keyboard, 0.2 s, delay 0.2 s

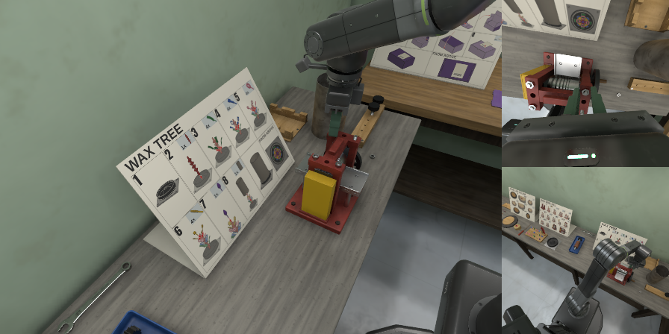R 175 446 587, 0 100 0, 33 0 95, 20. Camera 626, -3 69 72, 100 5 0

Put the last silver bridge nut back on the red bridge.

> d17 r2 w10 q19
